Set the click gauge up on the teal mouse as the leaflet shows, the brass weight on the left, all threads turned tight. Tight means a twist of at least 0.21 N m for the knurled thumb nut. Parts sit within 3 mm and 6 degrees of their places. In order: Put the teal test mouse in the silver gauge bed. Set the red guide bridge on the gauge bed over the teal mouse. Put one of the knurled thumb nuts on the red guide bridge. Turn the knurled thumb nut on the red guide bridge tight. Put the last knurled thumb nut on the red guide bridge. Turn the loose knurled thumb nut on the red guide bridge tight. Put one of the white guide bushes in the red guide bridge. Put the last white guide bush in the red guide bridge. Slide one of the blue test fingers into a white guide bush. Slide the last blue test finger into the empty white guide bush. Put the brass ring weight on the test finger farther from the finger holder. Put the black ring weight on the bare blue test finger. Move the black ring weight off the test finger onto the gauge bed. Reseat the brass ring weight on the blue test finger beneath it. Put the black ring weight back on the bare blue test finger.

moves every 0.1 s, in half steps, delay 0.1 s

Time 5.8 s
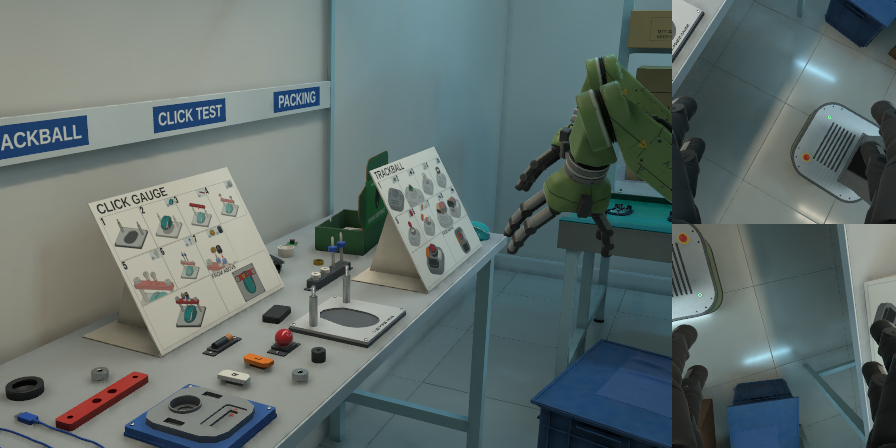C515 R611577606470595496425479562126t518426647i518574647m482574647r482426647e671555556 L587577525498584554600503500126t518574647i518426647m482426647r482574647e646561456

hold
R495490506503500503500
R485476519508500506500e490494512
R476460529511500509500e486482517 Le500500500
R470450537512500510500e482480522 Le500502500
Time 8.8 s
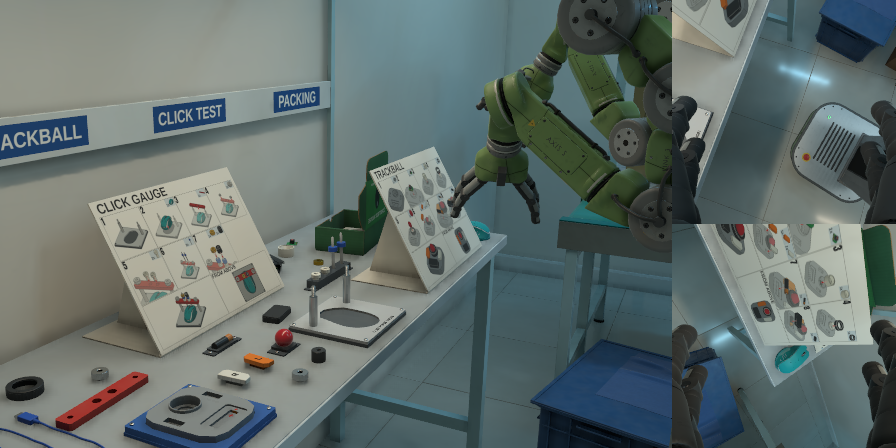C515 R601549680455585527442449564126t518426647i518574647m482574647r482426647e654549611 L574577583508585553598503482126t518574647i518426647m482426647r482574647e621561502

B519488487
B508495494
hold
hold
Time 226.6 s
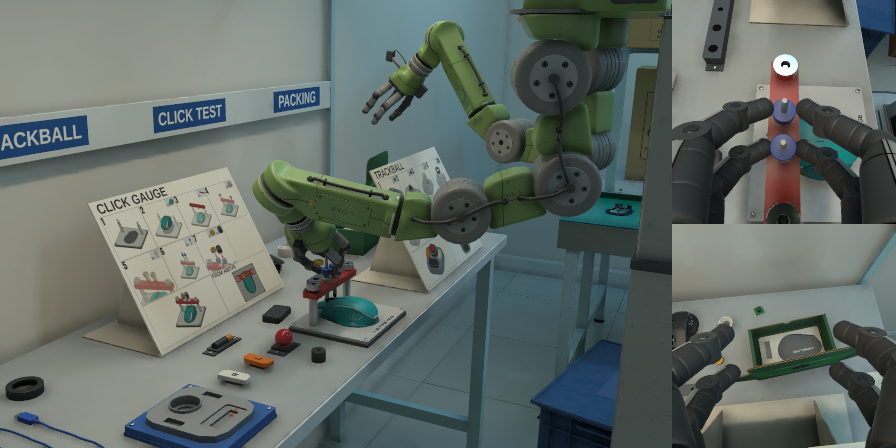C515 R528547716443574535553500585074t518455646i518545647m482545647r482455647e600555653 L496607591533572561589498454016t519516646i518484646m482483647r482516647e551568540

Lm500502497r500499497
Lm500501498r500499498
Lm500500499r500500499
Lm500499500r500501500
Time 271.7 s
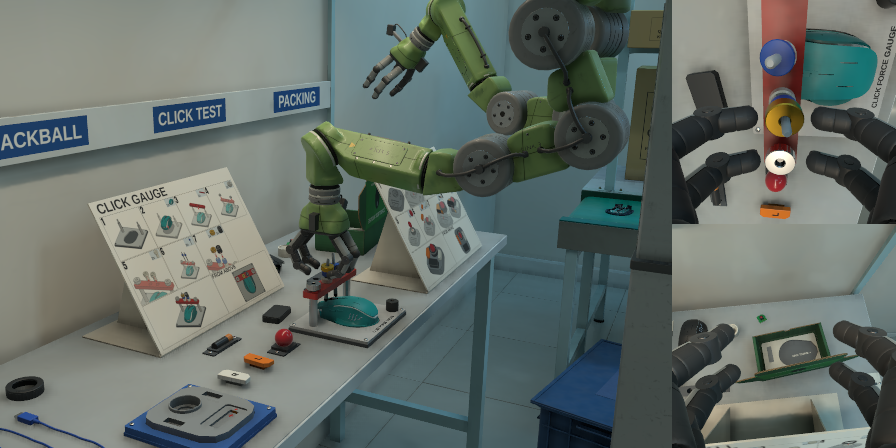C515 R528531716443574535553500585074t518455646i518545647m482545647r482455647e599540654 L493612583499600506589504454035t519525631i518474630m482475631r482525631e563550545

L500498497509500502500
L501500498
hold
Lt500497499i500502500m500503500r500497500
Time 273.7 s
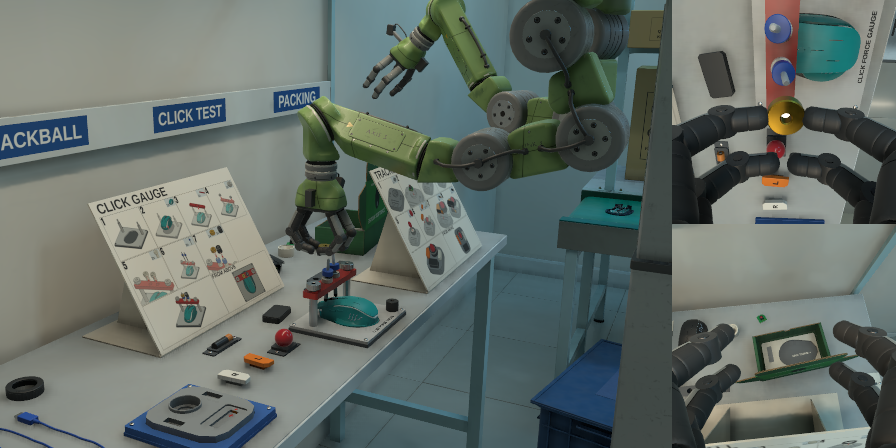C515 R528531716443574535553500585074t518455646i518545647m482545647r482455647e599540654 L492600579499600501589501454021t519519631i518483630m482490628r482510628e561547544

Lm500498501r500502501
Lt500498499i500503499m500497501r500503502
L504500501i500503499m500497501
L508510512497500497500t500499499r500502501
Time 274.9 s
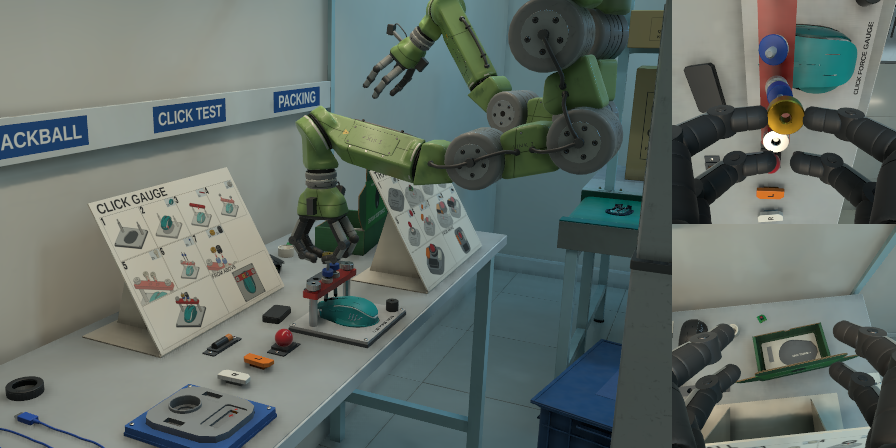C515 R528531716443574535553500585074t518455646i518545647m482545647r482455647e599539654 L494605582504600498589496454021t519519631i518482631m482487630r482512630e559548547

L501504498m500499500r500501500
L500508500
L495510506
L491512514
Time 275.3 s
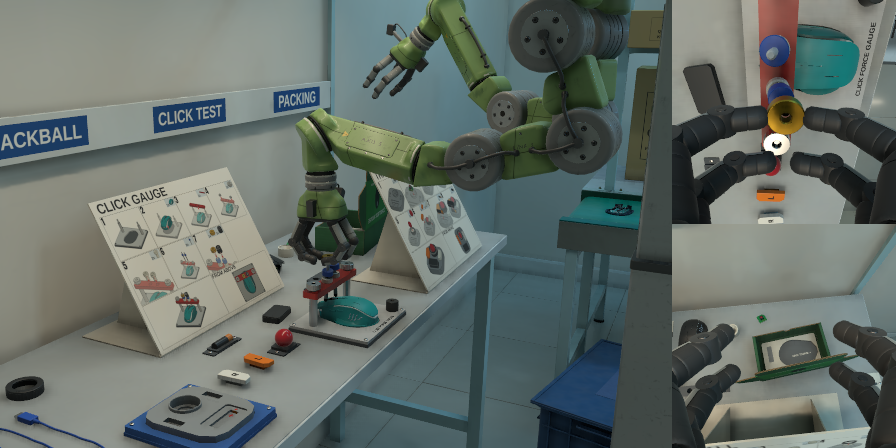C515 R528531716443574535553500585074t518455646i518545647m482545647r482455647e599539654 L493607583504600498589496455021t519519631i518482631m482487629r482513629e559548547

L494510511m500501500
L499508502r500499500
L501508498t500497499i500505498
L503510497
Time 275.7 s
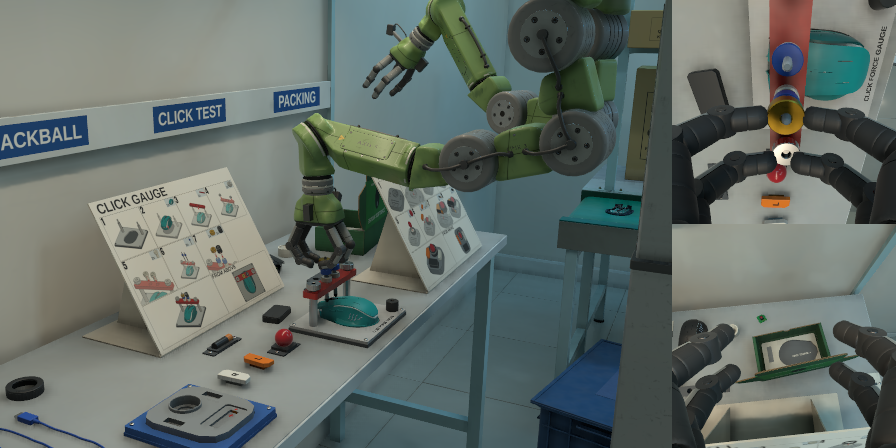C515 R528531716443574535553500585074t518455646i518545647m482545647r482455647e599539654 L492609585504600498589496454021t519519631i518482631m482487629r482513629e557549548

L504510495i500504498
L504508495t500498499i500503499
Lt500499500i500501500
Lt500501500i500499500m500499500r500501500
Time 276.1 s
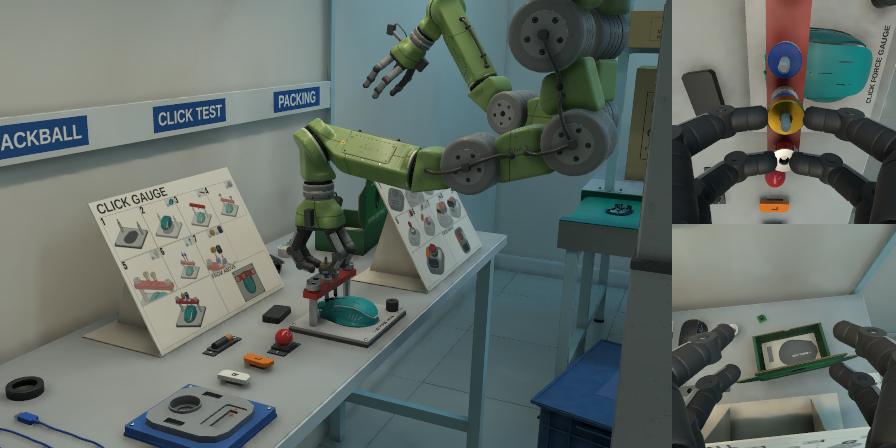C515 R528531716443574535553500585074t518455646i518545647m482545647r482455647e599539654 L493611584504600498589496454021t519519631i518482631m482488629r482512629e558550548

L501500498t500502500i500499500m500498500r500502500
Lt500502500i500498500m500497500r500503500
Lt500503500i500497500m500497500r500503500
Lt500505499i500494499m500492500r500508500
Lt500507500i500492500m500488501r500512501
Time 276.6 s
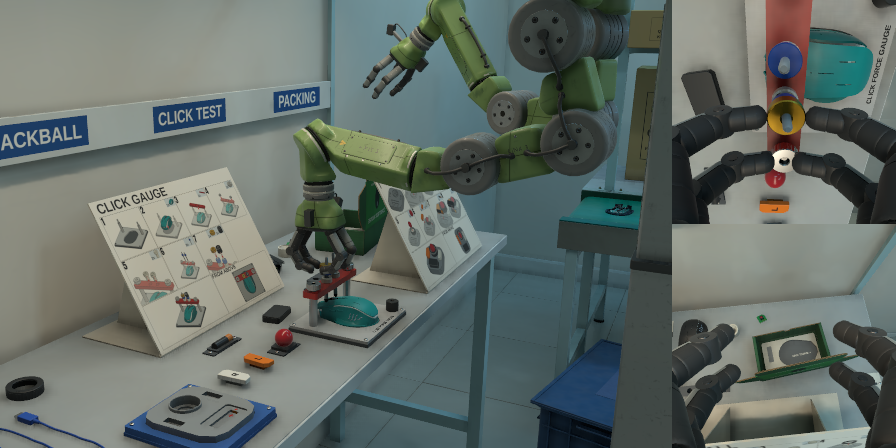C515 R528531716443574535553500585074t518455646i518545647m482545647r482455647e599539654 L493611584504600498589496454026t519522631i518480631m482485629r482515629e558550548

Lt500504500i500494500
Li500497500
hold
hold
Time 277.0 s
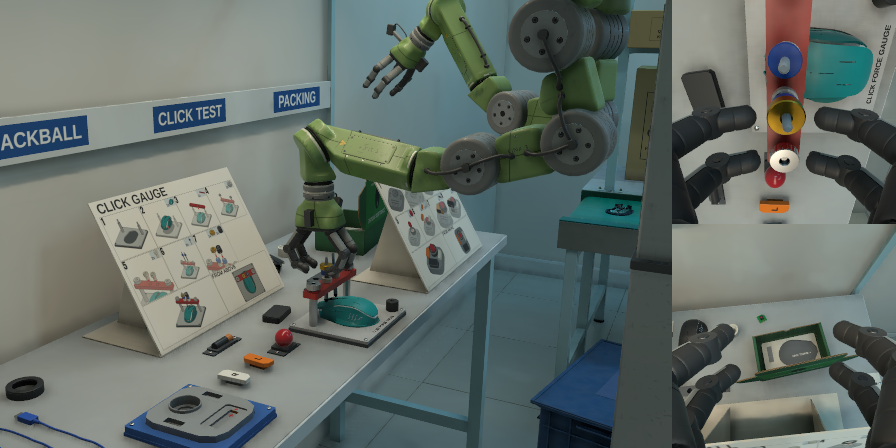C515 R528531716443574535553500585074t518455646i518545647m482545647r482455647e599539654 L493611584504600498589496454038t519528631i518473631m482474630r482526630e558550548

hold
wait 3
L503476500t500498500i500501500m500501501r500499501
L503456500500506500500
L510450503500530500500m500501500
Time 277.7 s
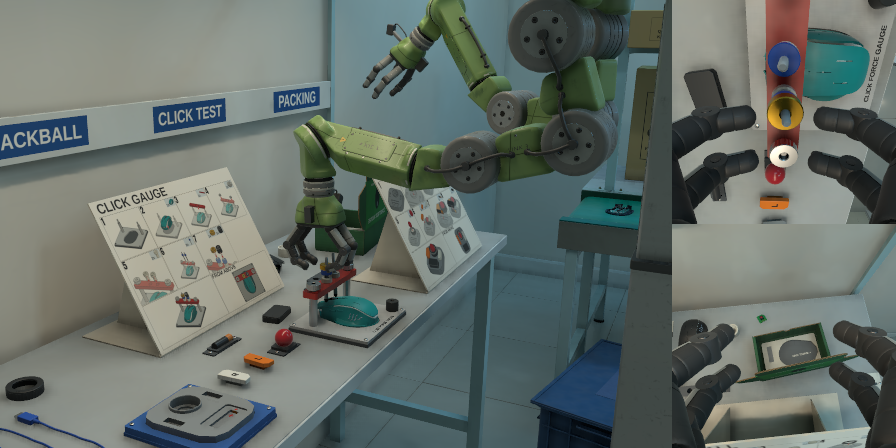C515 R528531716443574535553500585074t518455646i518545647m482545647r482455647e599539654 L493606584504600498588496453037t519526631i518474631m482474631r482526631e558548548

L522456505500558500500i500501500
L534472512500572500500
L543492517500574500500
L547504518500574500500
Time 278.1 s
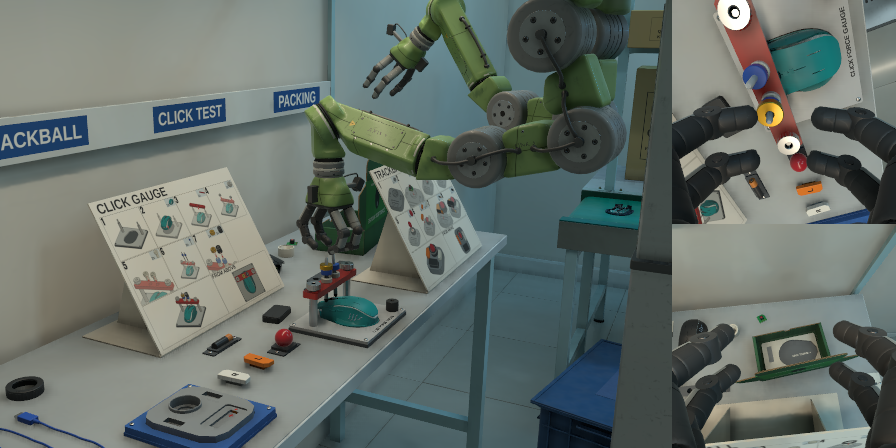C515 R528531716443574535553500585074t518455646i518545647m482545647r482455647e599539654 L498600587502600497562496421035t519526631i518474631m482475631r482525631e561547548

L549506517501576498500
L547506518501576498500
L546506517503576500500
L544506516502574501500
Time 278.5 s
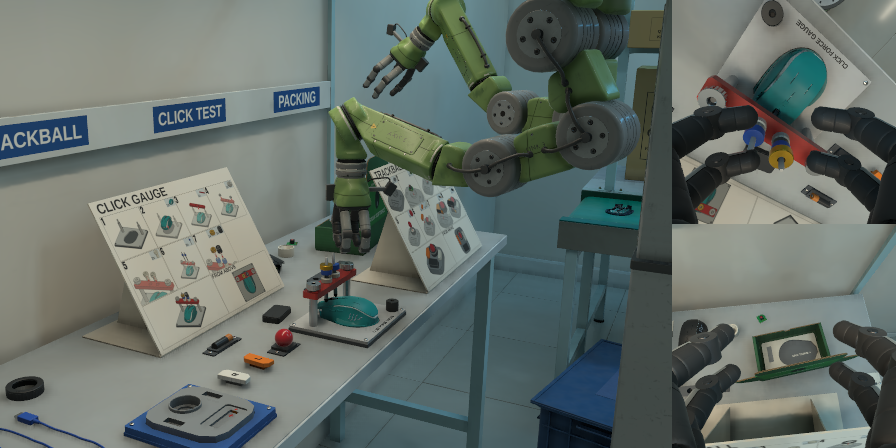C515 R528531716443574535553500585074t518455646i518545647m482545647r482455647e599539654 L508602591500600497509497400035t519526631i518474631m482475631r482525631e567550546

L543504514500574500500
L544502516500576497500
L544502516501576498500
L544502516501576498500
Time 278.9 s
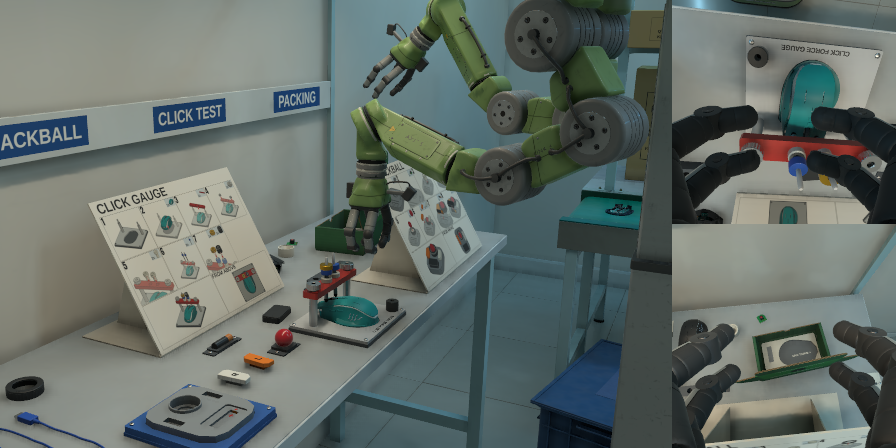C515 R528531716443574535553500585074t518455646i518545647m482545647r482455647e599539654 L518603595499600498448497415035t519526631i518474631m482475631r482525631e573554543

L541500516501574498500
L540506515501574498500
L535510514501576498500
L531520510500576497500
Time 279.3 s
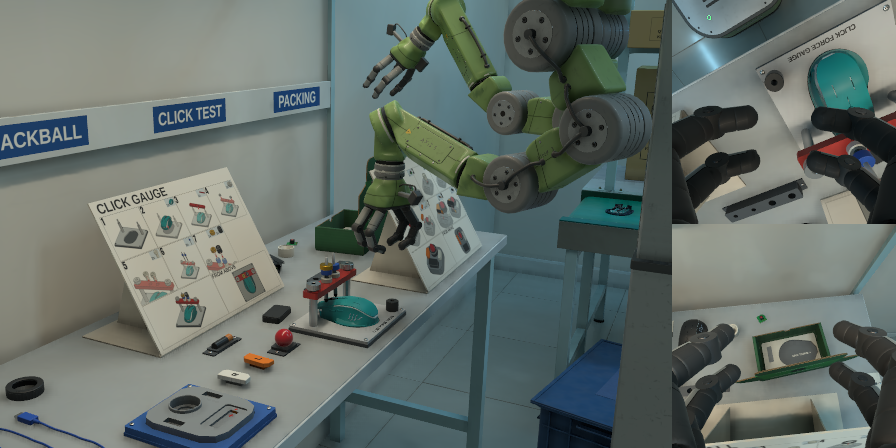C515 R528531716443574535553500585074t518455646i518545647m482545647r482455647e599539654 L527604599498600499410498456035t519526631i518474631m482475631r482525631e576557541

L525528508500576497500
L516540506501576498500
L512548502501574498500
L507556501500572500500
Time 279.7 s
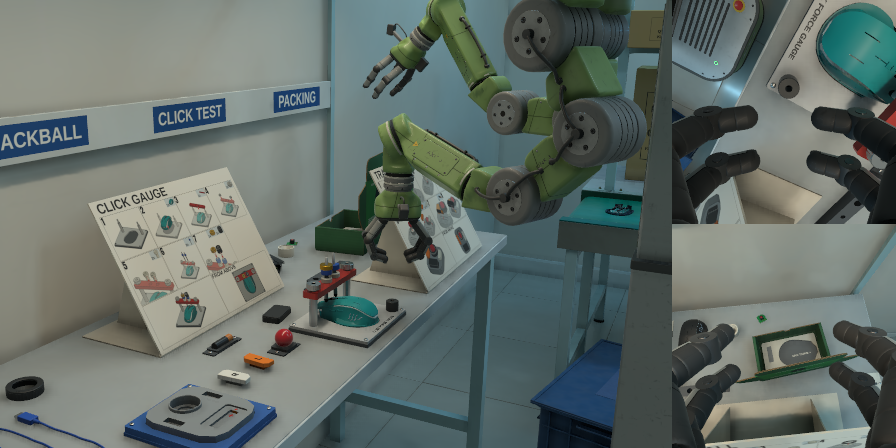C515 R528531716443574535553500585074t518455646i518545647m482545647r482455647e599539654 L530611600500600500400500504035t519526631i518474631m482475631r482525631e577561541

L507560501500568500500
L504556498500548500500
L503544497502524501500
L501524498502510501500
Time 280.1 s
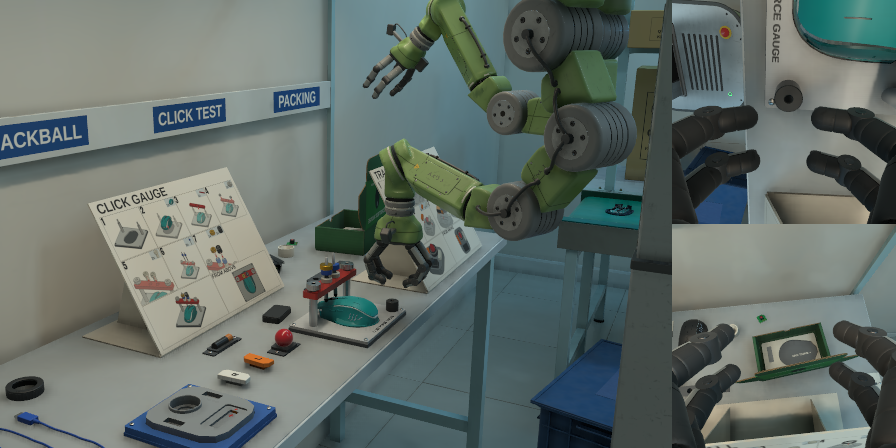C515 R528531716443574535553500585074t518455646i518545647m482545647r482455647e599539654 L531623600500600499410500545035t519526631i518474631m482475631r482525631e578568540

hold
hold
hold
L498512499501500498500
L496526499
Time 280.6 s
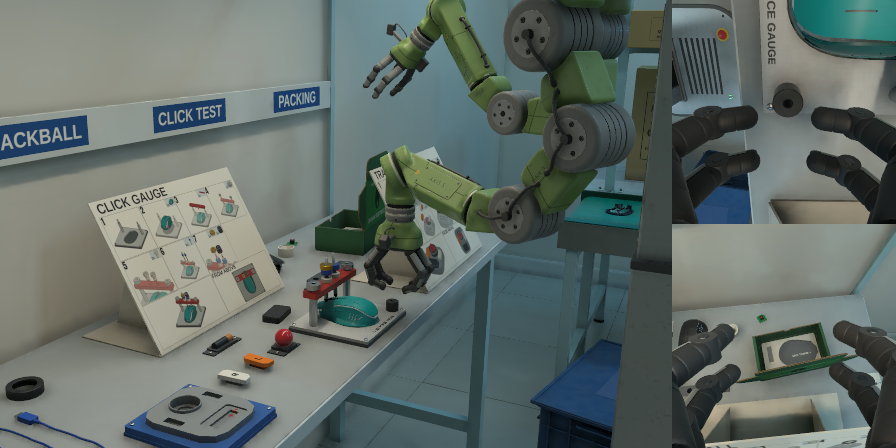C515 R528531716443574535553500585074t518455646i518545647m482545647r482455647e599539654 L531625600500600500412500547035t519526631i518474631m482475631r482525631e578569539

L496534499
L498534499
L501528498
L501520498
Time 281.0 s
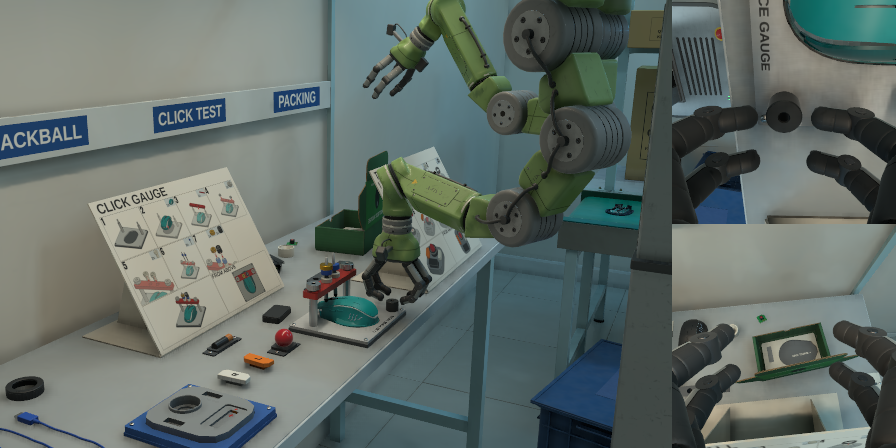C515 R528531716443574535553500585074t518455646i518545647m482545647r482455647e599539654 L530632601501600500412501547035t519526631i518474631m482475631r482525631e578571540

hold
hold
hold
Lt500495500i500505500m500505500r500495500
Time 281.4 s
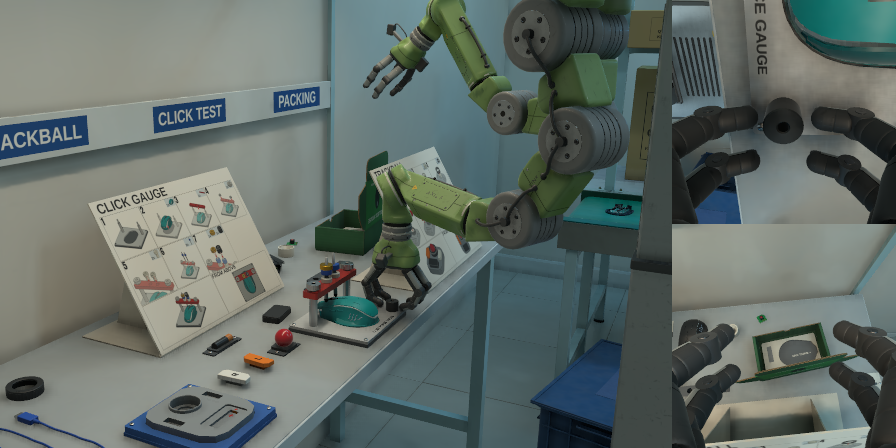C515 R528531716443574535553500585074t518455646i518545647m482545647r482455647e599539654 L530635601500600500412500547035t519526631i518474631m482475631r482525631e578571540

L501500498
Li500505500m500505500r500495500
Lt500497500i500505500m500505500r500494500
Lt500498499i500505500m500504500
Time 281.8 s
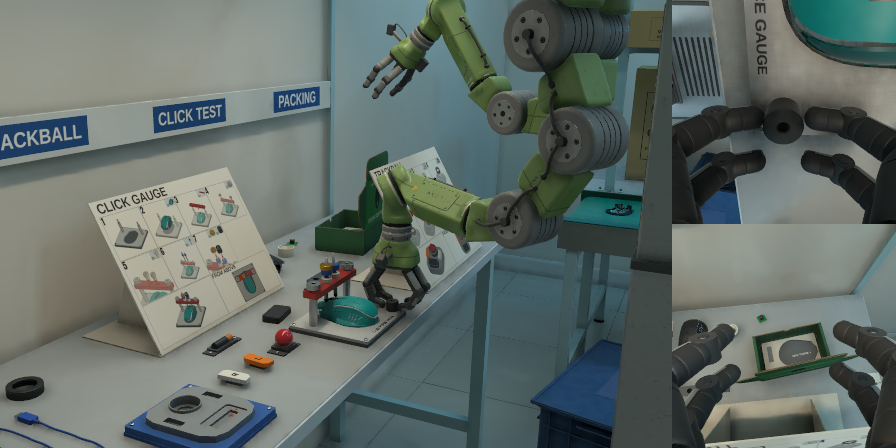C515 R528531716443574535553500585074t518455646i518545647m482545647r482455647e599539654 L530635601500600500412500547025t519521631i518480631m482480631r482520631e578571540

Lt500498499
Lt500501499i500501499r500499499
Lt500499499i500504498m500503499r500496498
Lt500498498i500505497m500504498r500495497
Lt500496499i500506498m500505498r500494498
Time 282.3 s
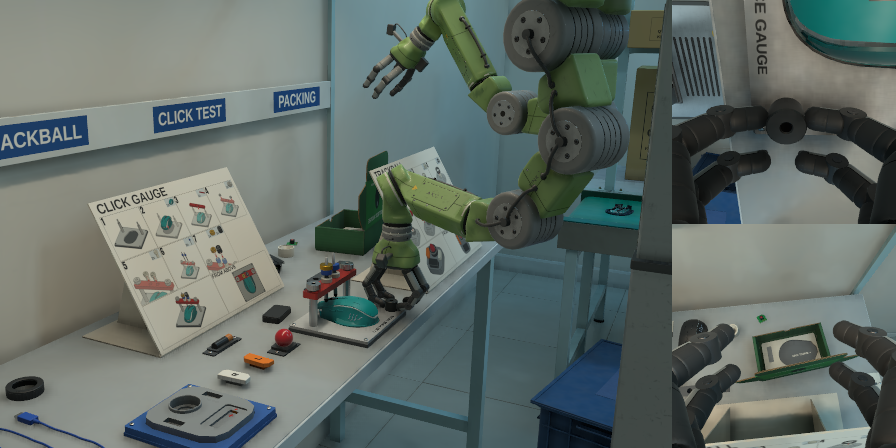C515 R528531716443574535553500585074t518455646i518545647m482545647r482455647e599539654 L530635601500600500412500547023t519521631i518482631m482483630r482516630e578571540

Lt500495499
Li500506498m500503499
hold
Lt500497498i500505498
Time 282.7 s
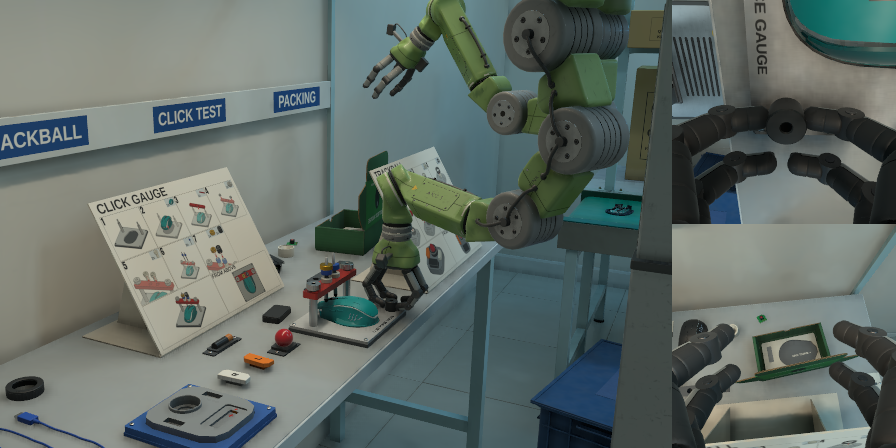C515 R528531716443574535553500585074t518455646i518545647m482545647r482455647e599539654 L530635601500600500412500547020t519519631i518483631m482488628r482510628e578571540

Lt500498499m500499501r500501501
L501488498i500503499m500498501r500502501
L500466497t500499499m500497501r500503501
L493442499m500497501r500503501
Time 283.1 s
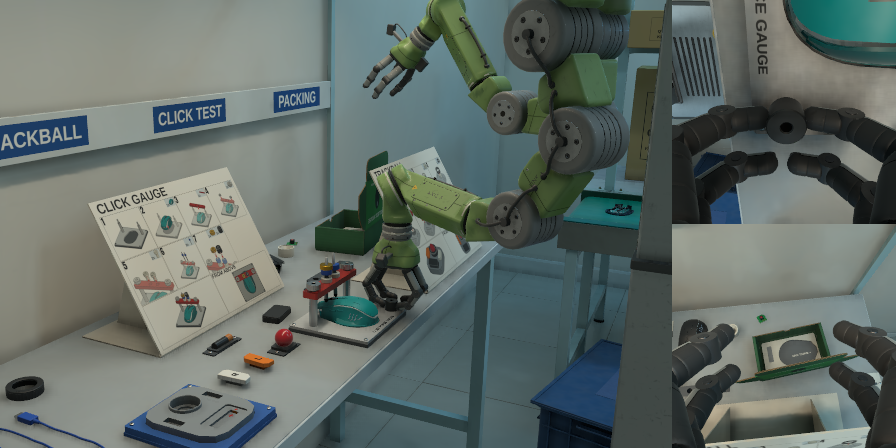C515 R528531716443574535553500585074t518455646i518545647m482545647r482455647e599539654 L530634601500600500412500547021t519520631i518483631m482488629r482511629e578571540

L482420500t500499499
L465408502i500502499
L451408503500498500500r500501501
L439414505
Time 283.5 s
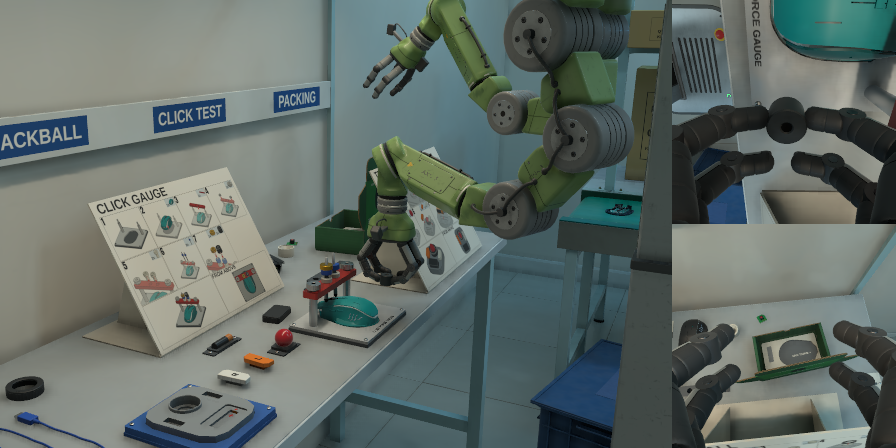C515 R528531716443574535553500585074t518455646i518545647m482545647r482455647e599539654 L525616601500600501412500547022t519520631i518482631m482485630r482514630e574565544

L429422504t500497499i500503499m500501500r500499500
L427426504498500499500i500504498
L430426507
L447450505
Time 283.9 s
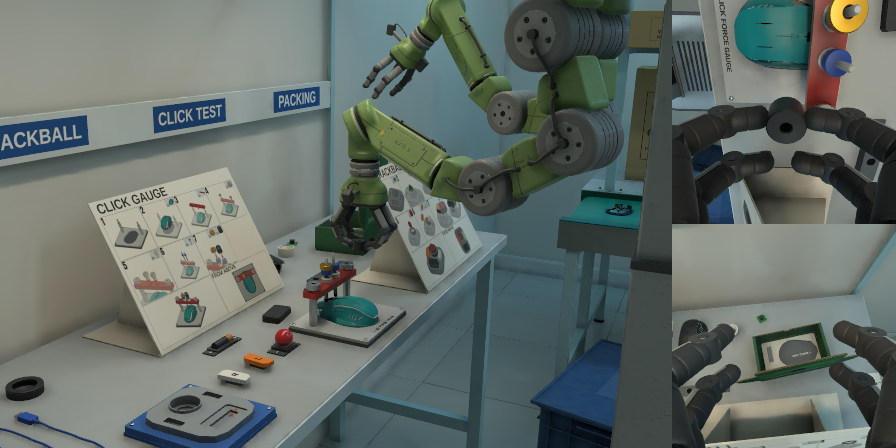C515 R528531716443574535553500585074t518455646i518545647m482545647r482455647e599540654 L512601602501600500411501546021t519520631i518482631m482486630r482513630e565558551

L472496500e480490512
L490520497t500498499i500503499e496504502
L500514497m500499500
Lr500501500
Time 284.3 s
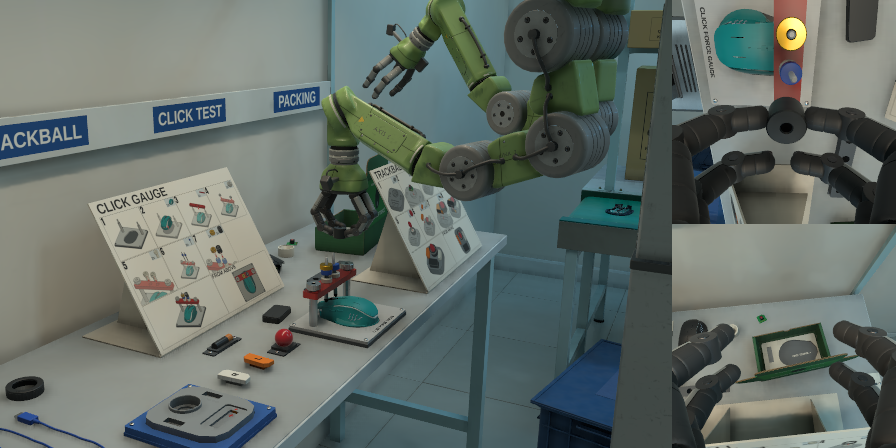C515 R528531716443574535553500585074t518455646i518545647m482545647r482455647e599540654 L504598603501600500411501546021t519520631i518483631m482486630r482513630e559554554

Lt500499500
hold
L495504493503500500500
L486512483508500496500t500498499
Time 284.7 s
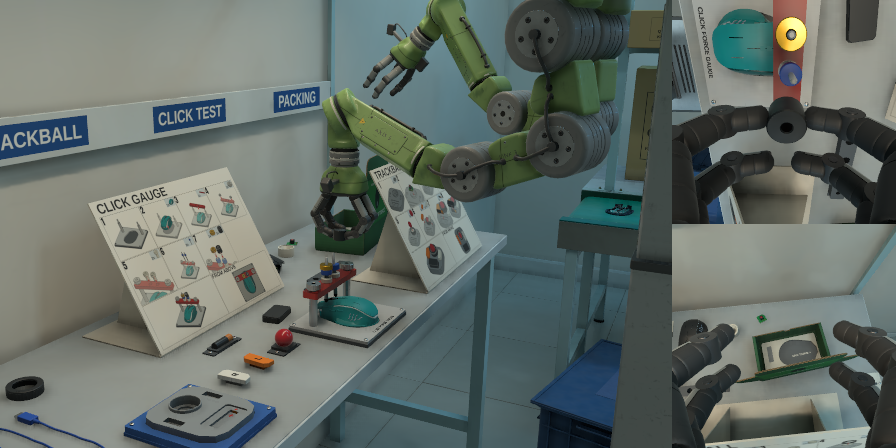C515 R528531716443574535553500585074t518455646i518545647m482545647r482455647e599539654 L504598603501600500411501546022t519520631i518482631m482485630r482514630e560555554

L482518480511500496500
L487522484
L495516491503500500500
Lm500501500r500499500
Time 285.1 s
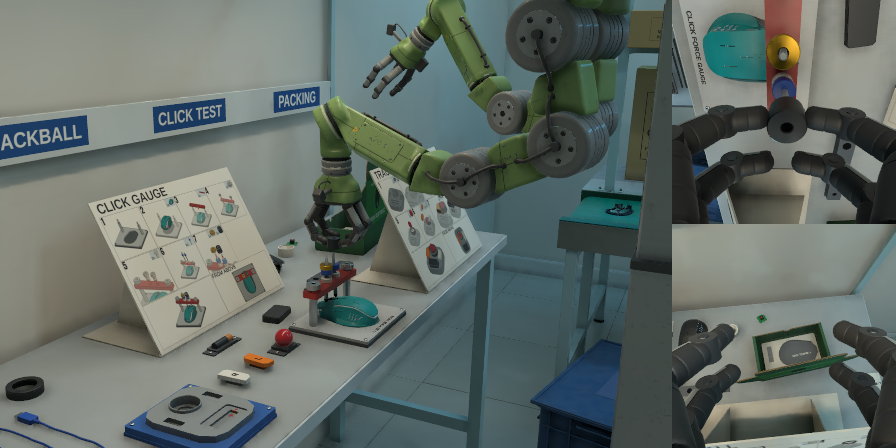C515 R528531716443574535553500585074t518455646i518545647m482545647r482455647e599539654 L501602601503600506411500546022t519520631i518483631m482485630r482514630e559557552

L501500498
hold
hold
L503500497
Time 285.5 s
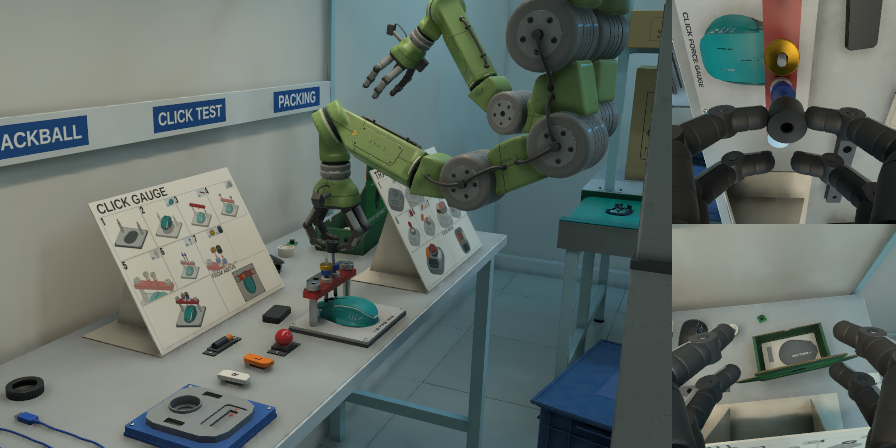C515 R528531716443574535553500585074t518455646i518545647m482545647r482455647e599540654 L500603600503600506411500546022t519520631i518483631m482486630r482513630e559558552

L503506497m500499500r500501500
L505516497
L505524497t500499499i500502499
L505524497t500499500i500501500r500499500
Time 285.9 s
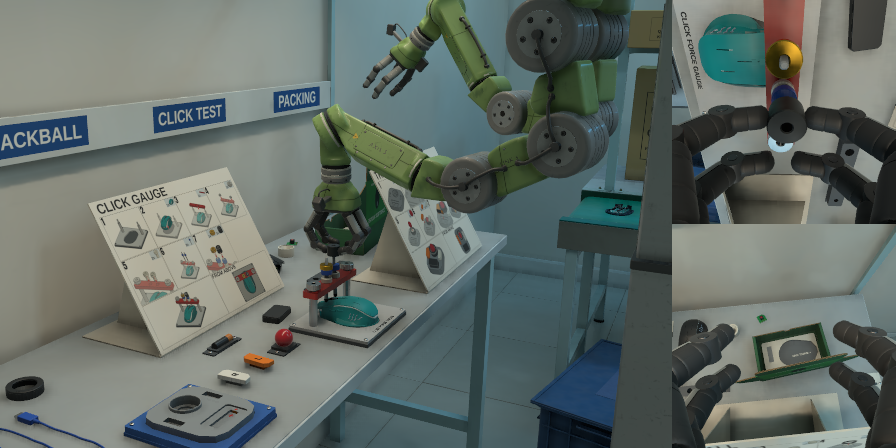C515 R528531716443574535553500585074t518455646i518545647m482545647r482455647e599540654 L501606600503600506411500546022t519520631i518483631m482485630r482514630e559559551

L503518497t500501500i500499500r500499500
L503510497t500501500m500499500r500501500
Lt500502500i500498500m500498500r500503500
Lt500503500i500497500m500497500r500504500
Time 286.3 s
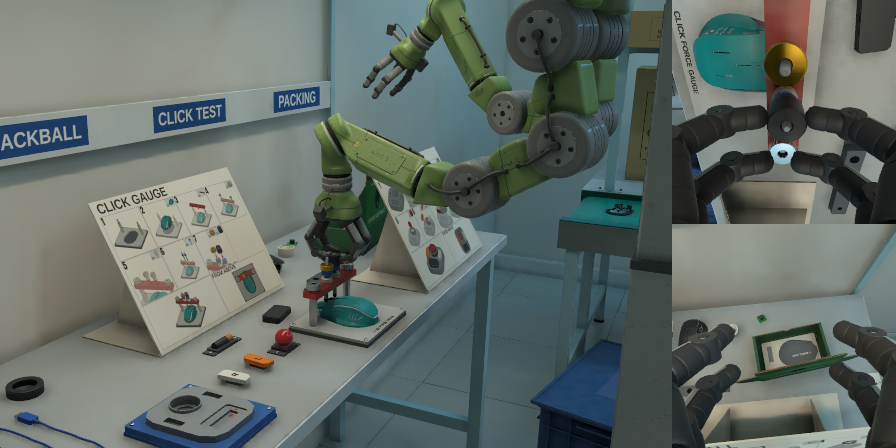C515 R528531716443574535553500585074t518455646i518545647m482545647r482455647e599539654 L501609600503600506411500546024t519521632i518481631m482485630r482514630e560561551

Lt500505499i500494499m500493500r500508500
Lt500506499i500492499m500490500r500511500
Lt500504500m500491501
Lt500501500r500506501
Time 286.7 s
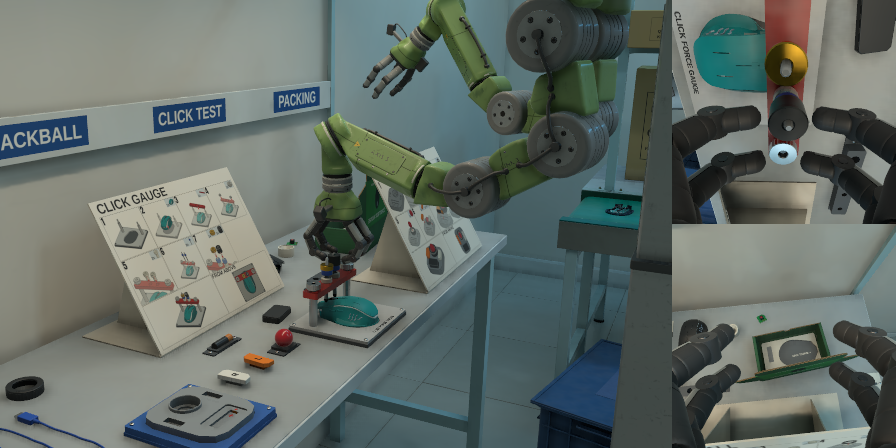C515 R528531716443574535553500585074t518455646i518545647m482545647r482455647e599540654 L501609600503600506411500546036t519527631i518475630m482477630r482523630e560561551

L501492498i500499500
L501470498
L499446494r500501500
L496422486
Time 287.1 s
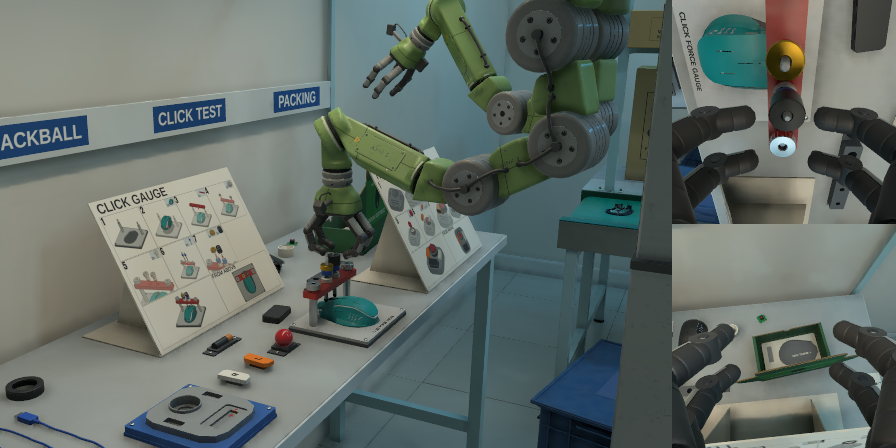C515 R528531716443574535553500585074t518455646i518545647m482545647r482455647e599540654 L501605600503600506411500546038t519527631i518473630m482473631r482526631e560560551

L491414477
L487430471
L490454474
L494478485
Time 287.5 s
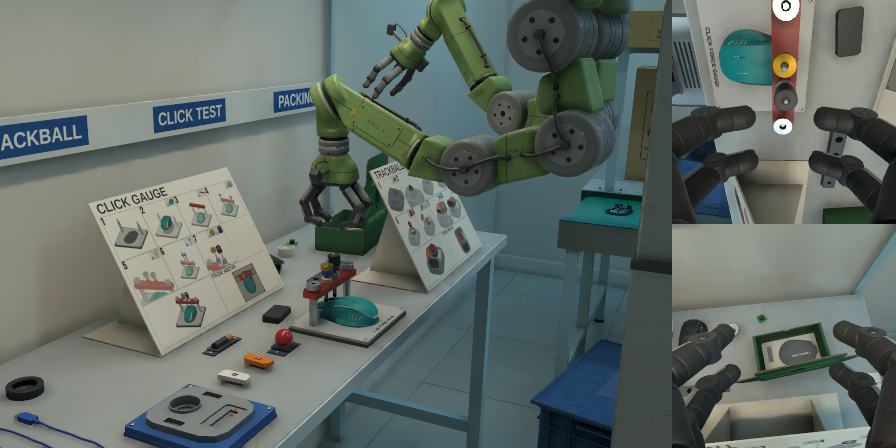C515 R528531716443574535553500585074t518455646i518545647m482545647r482455647e599540654 L499590595503600506411500546038t519527631i518473630m482473631r482527631e558551550

hold
hold
hold
hold
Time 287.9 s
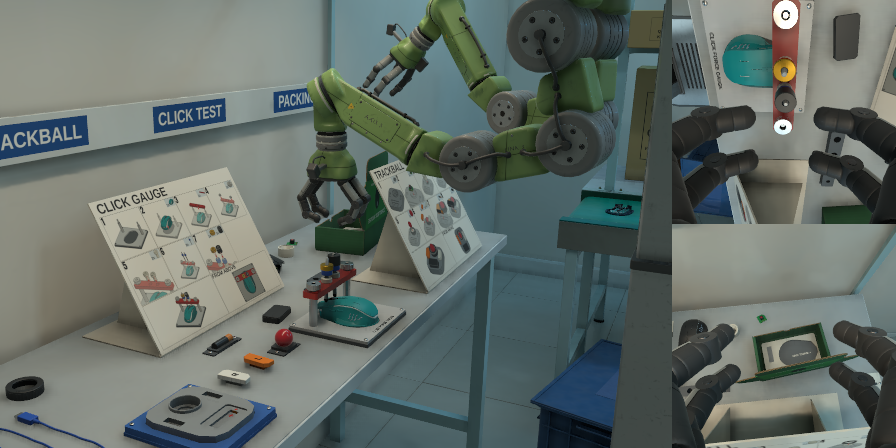C515 R528531716443574535553500585074t518455646i518545647m482545647r482455647e599539654 L498588594503600506411500546038t519527631i518473630m482473631r482527631e558549550

hold
hold
hold
hold
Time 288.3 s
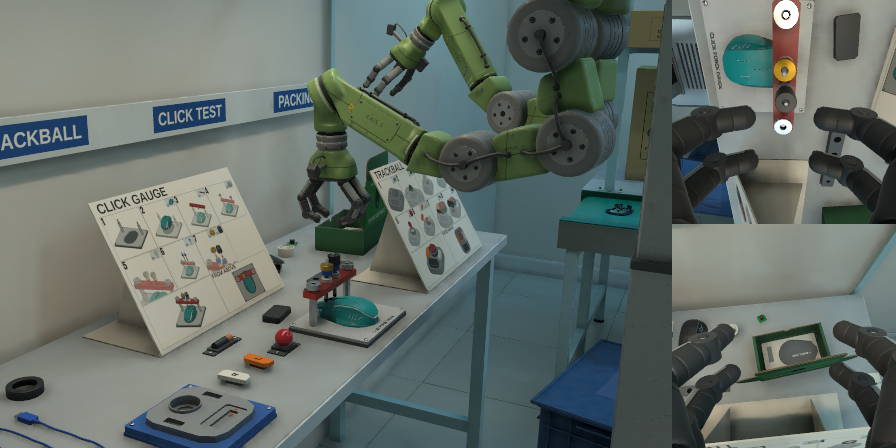C515 R528531716443574535553500585074t518455646i518545647m482545647r482455647e599539654 L498588594503600506411500546038t519527631i518473630m482473631r482527631e558549550

L501498498
hold
hold
hold
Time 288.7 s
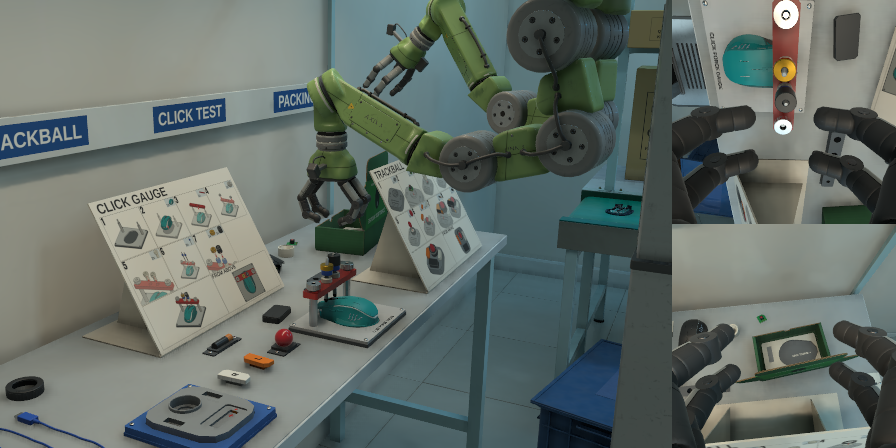C515 R528531716443574535553500585074t518455646i518545647m482545647r482455647e599540654 L498588594503600506411500546038t519527631i518473630m482473631r482527631e558549550

done
